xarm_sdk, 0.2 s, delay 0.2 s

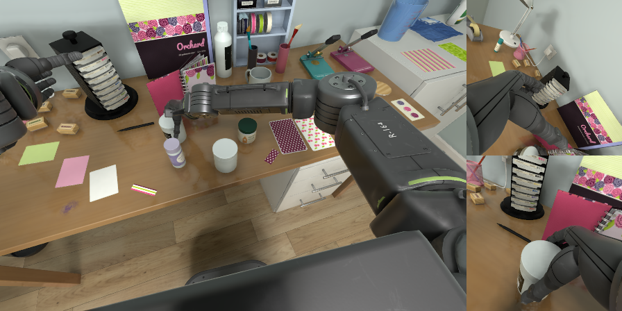R 590 86 67, -2 44 -90, 97 24 9, 81, tips 12 -9 103, 17 84 105, 3 85 105, -10 85 102, -24 86 87. L 504 213 339, 86 -46 -24, -37 -86 34, 81, tips 13 10 103, 18 -89 104, 3 -89 105, -11 -90 102, -24 -88 86. Camera 123 -14 539, 54 -12 -83, -21 -98 0
right.set_servo_cartesian([589.6, 85.5, 66.8, 174.1, -25.8, 106.4])
right.set_gripper_position(849)
right.move_thumb(12.5, -9.0, 103.5)
right.move_index(17.5, 83.5, 105.1)
right.move_middle(3.3, 84.7, 104.9)
right.move_ring(-10.5, 84.8, 101.9)
right.move_little(-23.5, 85.8, 86.9)
left.set_servo_cartesian([504.0, 213.3, 339.4, 125.0, -65.7, 29.2])
left.set_gripper_position(850)
left.move_thumb(12.6, 10.3, 103.3)
left.move_index(17.8, -89.0, 104.3)
left.move_middle(3.3, -89.5, 105.3)
left.move_ring(-10.6, -90.1, 102.1)
left.move_little(-23.6, -87.9, 85.7)

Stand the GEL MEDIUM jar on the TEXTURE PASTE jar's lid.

right.set_servo_cartesian([589.4, 85.6, 66.8, 174.1, -25.8, 106.5])
right.set_gripper_position(708)
right.move_thumb(12.4, -0.2, 105.4)
right.move_index(17.5, 75.9, 105.7)
right.move_middle(3.3, 73.9, 105.2)
right.move_ring(-10.5, 72.4, 102.0)
right.move_little(-23.5, 76.8, 90.4)
left.set_servo_cartesian([504.0, 213.1, 339.5, 125.0, -65.7, 29.2])
